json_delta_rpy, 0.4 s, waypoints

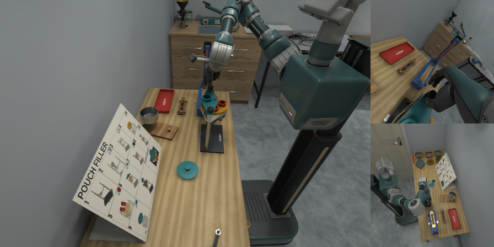R 376 -211 255, 1 0 -100, 1 -100 0, 33, tips 14 21 125, 24 69 125, 7 70 126, -10 40 66, -21 39 59. Base. Camera 513 618 734, -3 -76 -65, -100 3 0

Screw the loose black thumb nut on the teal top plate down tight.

{"arm": {"position": {"x": 11.1, "y": 25.0, "z": 0.2}, "rotation": {"roll": -0.1, "pitch": 0.0, "yaw": -0.1}, "grip": 0.28, "thumb": {"thumb_x": 2.8, "thumb_y": 6.0, "thumb_z": -0.6}, "index": {"index_x": -0.1, "index_y": 0.4, "index_z": 0.0}, "middle": {"middle_x": 0.0, "middle_y": -0.7, "middle_z": 0.0}, "ring": {"ring_x": -0.1, "ring_y": -0.1, "ring_z": 0.0}, "little": {"little_x": -0.4, "little_y": 0.3, "little_z": -0.1}}, "base": {"forward": -0.1, "left": -0.1, "turn_left": 0.0}}
